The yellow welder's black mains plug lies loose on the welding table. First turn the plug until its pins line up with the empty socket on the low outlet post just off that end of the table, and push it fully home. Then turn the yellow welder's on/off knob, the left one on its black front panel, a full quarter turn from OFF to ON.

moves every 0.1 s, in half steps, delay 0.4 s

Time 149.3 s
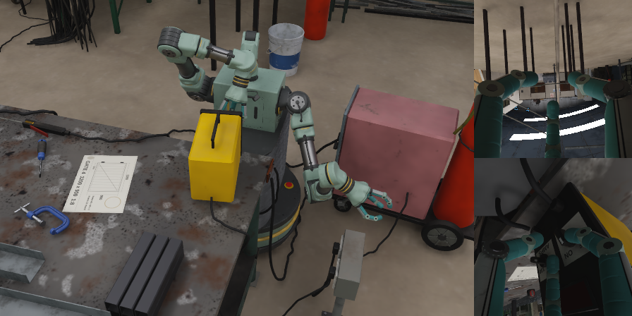C542 R493783621476588460501459409033t500477647i525511648m480511647e439713650 L630819545583551479500537593045t500530647i526485646m474485647e581847596

R482502504499500480500i488499496
R482504504499500480500i491498496
R484506504
R486506503i491496497
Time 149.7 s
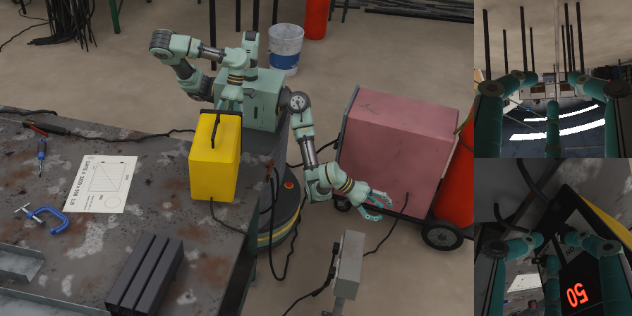C542 R491782621487590458495457410031t500477647i520514647m480511647e429716650 L630819545583551479500537593045t500530647i526485646m474485647e581847596

Ri491495497
R493504504i490494497
R499498506504502501500
R507488513508502500500i490494496
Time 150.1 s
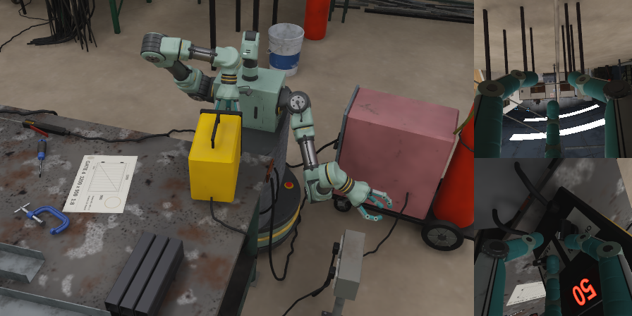C542 R490782621496590457492457410031t500477647i519515646m480511647e423719650 L630819545583551479500537593045t500530647i526485646m474485647e581847596

R509472519513502501500i489493496
R508458523515502501500i491493496 L499496502
R504448524515500501500i498497500
R501448520514500499500i507502503
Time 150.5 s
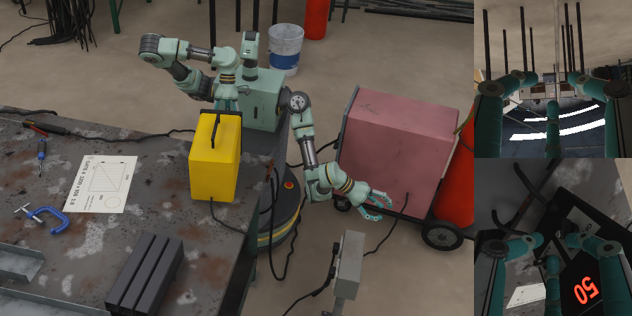C542 R489782621497590457491457410031t500477647i520515647m480511647e422720651 L630819545583551479500537593045t500530647i526485646m474485647e581847596

R496456517512500497500i509503503
R495466514510500498500
R496476511i504502501
R498486507
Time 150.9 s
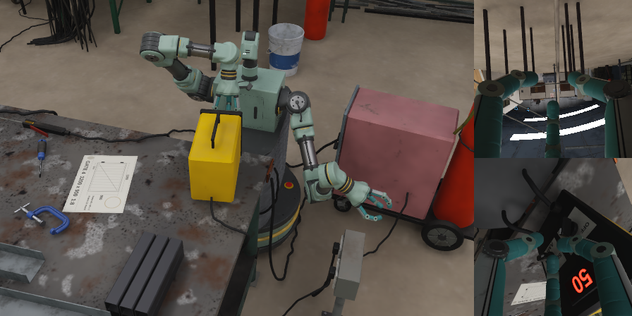C542 R491777624496593463491463407024t500477647i511508643m480511647e423718652 L630819545583551479500537593045t500530647i526485646m474485647e581847596

hold
hold
hold
R499496502 L498494500
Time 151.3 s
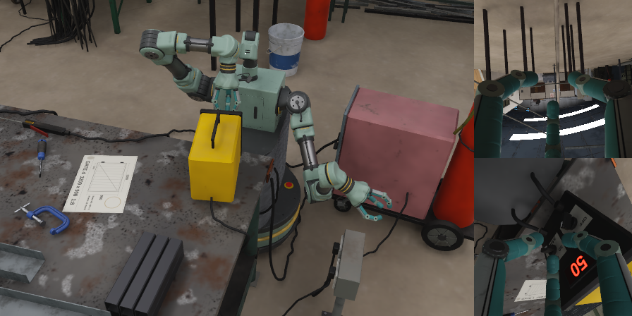C542 R490771626498595469490469405029t500477647i519511646m480511647e422717654 L630819545583551479500537593045t500530647i526485646m474485647e581847596

R499488502e500486502 L498486500e494490499
R499474502e500474502 L499472502e494476499
R499458502e500458502 L499456502e494460499
R499444502e500450500 L499442504e498448499
R499432502e500442502 L499430502e496436493
R499428502e500440502 L499428502e499434494
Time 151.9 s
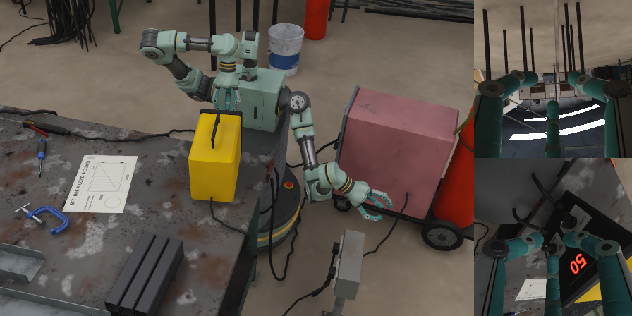C542 R490770627498595469490469405030t500477647i520511646m480511647e422717655 L630819545583551479500537593045t500530647i526485646m474485647e581847596

R499432502e500440500 L499430502e499436496
R499436502e501442498 L499436502e500438498
R500440502e501442498 L500436502e500440500
R500438502e501442498 L500436502e500440500
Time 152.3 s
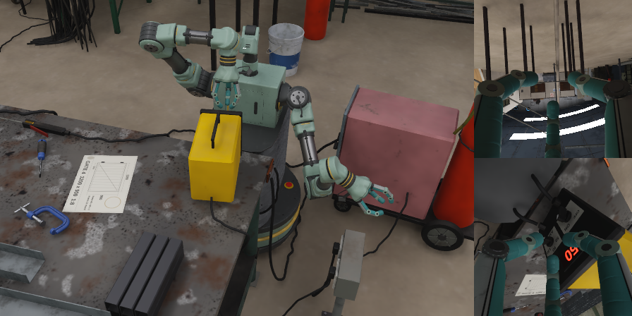C542 R490763627498595469490469405030t500477647i520511646m480511647e423709655 L630812545583551479500537593045t500530647i526485646m474485647e580840595

R499438502e500442498 L499436502e500440500
R499438502e500442498 L499438502e500440500
R499440502e499442496 L499438502e500442500
R499442502e499444496 L499440502e500442502
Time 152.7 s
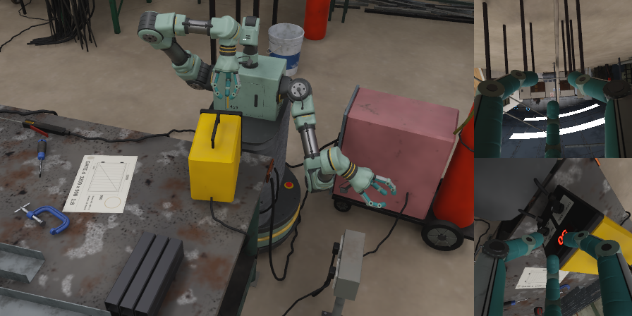C542 R490751627498595469490469405030t500477647i520511646m480511647e423697656 L630800545583551479500537593045t500530647i526485646m474485647e580828595

R499442502e499444496 L499442502e500442502
R499442502e499444496 L499440502e500442502
R499440502e499444496 L499440502e500442500
R499444502e499444496 L499440502e500444502
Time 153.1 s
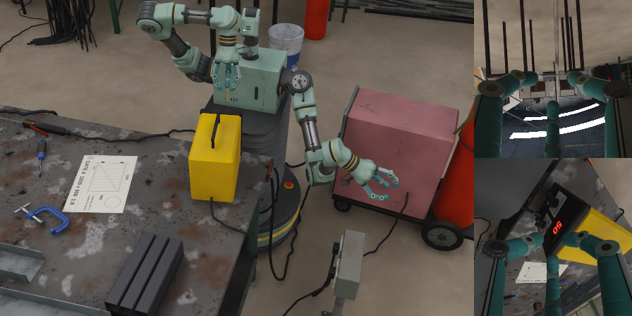C542 R490743627498595469490469405030t500477647i520511646m480511647e423690656 L630792545583551479500537593045t500530647i526485646m474485647e580821595

R499452502e498446492 L499450502e501448506
R499464502e498458492 L499462502e501460506
Re498476492
hold
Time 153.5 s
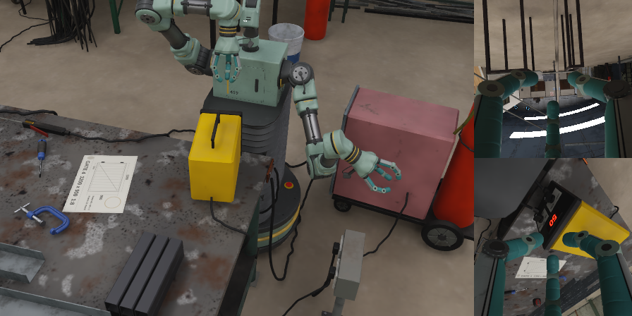C542 R490734627498595469490469405030t500477647i520511646m480511647e423681656 L630783545583551479500537593045t500530647i526485646m474485647e580812595

hold
hold
R499496504
hold
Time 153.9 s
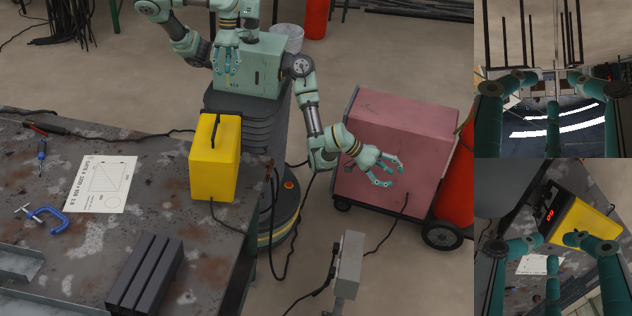C542 R490728627497595469490469405030t500477647i520511646m480511647e423674655 L630777545583551479500537593045t500530647i526485646m474485647e580805596

hold
hold
hold
hold
hold
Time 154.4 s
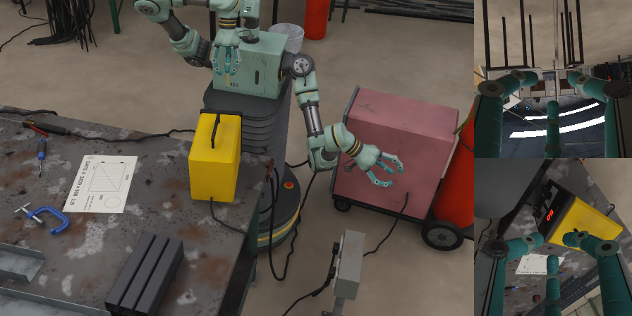C542 R490728627498595469490469405030t500477647i520511646m480511647e423674655 L630777545583551479500537593045t500530647i526485646m474485647e580805596

hold
hold
hold
hold
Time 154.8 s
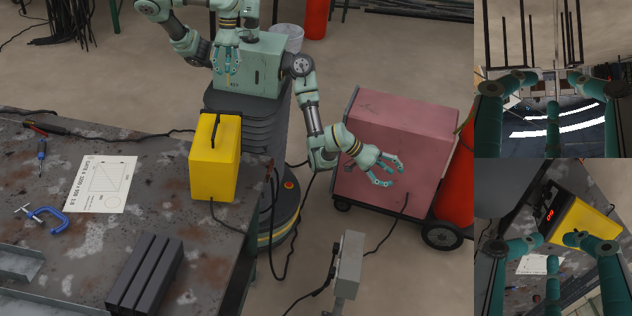C542 R490728627498595469490469405030t500477647i520511646m480511647e423674655 L630777545583551479500537593045t500530647i526485646m474485647e580805596

hold
hold
hold
hold
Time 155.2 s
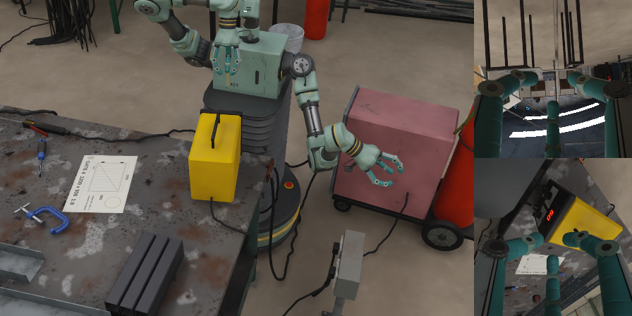C542 R490728627498595469490469405030t500477647i520511646m480511647e423674655 L630777545583551479500537593045t500530647i526485646m474485647e580805596

done
